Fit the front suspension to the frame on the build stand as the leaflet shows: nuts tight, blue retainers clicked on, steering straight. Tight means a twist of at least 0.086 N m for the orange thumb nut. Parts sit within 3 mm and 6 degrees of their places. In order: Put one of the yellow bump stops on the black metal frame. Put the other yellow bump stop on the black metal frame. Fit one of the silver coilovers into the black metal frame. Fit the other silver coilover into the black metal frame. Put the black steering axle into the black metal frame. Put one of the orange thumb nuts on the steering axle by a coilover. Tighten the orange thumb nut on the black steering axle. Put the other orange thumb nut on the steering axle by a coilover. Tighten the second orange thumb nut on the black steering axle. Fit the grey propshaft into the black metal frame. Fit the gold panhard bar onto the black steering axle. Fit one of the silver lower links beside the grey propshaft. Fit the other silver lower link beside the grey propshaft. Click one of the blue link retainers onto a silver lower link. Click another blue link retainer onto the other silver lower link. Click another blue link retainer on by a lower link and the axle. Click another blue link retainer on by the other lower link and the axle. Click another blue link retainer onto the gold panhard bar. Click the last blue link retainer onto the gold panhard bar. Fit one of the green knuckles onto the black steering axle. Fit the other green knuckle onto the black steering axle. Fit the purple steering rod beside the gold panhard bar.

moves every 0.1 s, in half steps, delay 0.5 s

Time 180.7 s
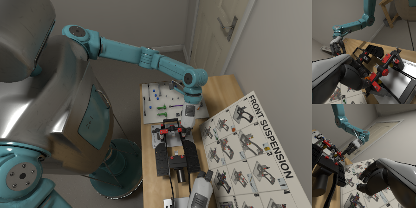C556 R535647272536582544531445578012t515533624i521560625m504560625e448648226 L525655322501600497513503599003t514467625i518443626m506456571e486625399

Lt490500499i505496500
L503500496t492501499i504495501
Lt500503499i500494500
Lt507506499i493494500
L500498500t512506500i489494500
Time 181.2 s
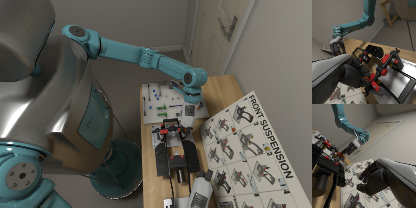C556 R535647272536582544531445578012t515533624i521560625m504560625e448648226 L525655323501600497513502599000t512465626i523448625m506456571e486625399

Lt511503500i491497500
Lt507498500i495503500
Lt503491499i499509499
Lt501488498i501512498
Lt498490498i502511497
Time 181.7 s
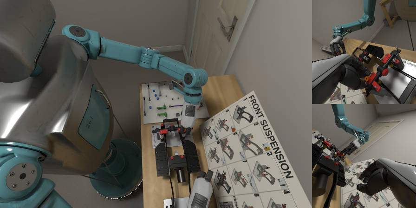C556 R535647272536582544531445578012t515533624i521560625m504560625e448648226 L525655322501600497513503599004t506467625i525441625m506456571e486625399

hold
Lt497490498
Li502510496
Lt497489497i503510496
Lt497488497i504511497
